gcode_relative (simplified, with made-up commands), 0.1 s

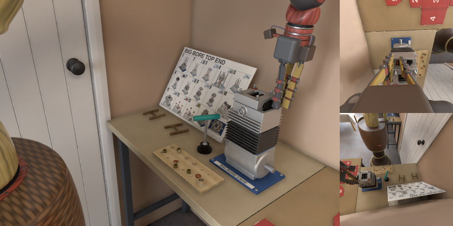R 691 -318 255, 3 7 -100, -96 29 -1, 17. Base. Camera -58 -507 562, 71 54 -44, 61 -79 0

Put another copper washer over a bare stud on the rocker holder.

G91 G1 X0.0 Y0.0 Z0.0 A0.0 B0.0 C0.0 S0.4
